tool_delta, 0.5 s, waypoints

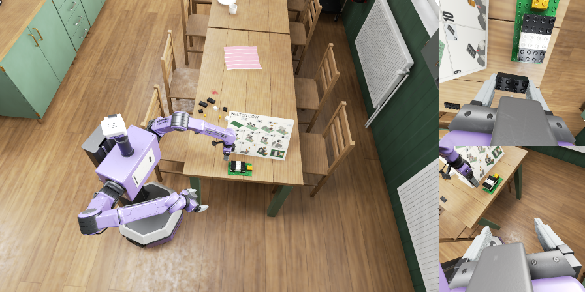R -48 1339 552, 51 76 40, 61 0 -79, 94. L 111 1572 964, 0 100 1, -15 1 -99, 62. Base. Camera 2431, 3 84 55, 100 -4 0

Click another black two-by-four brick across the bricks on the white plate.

R500500500 L552538526499501490490 B500500500
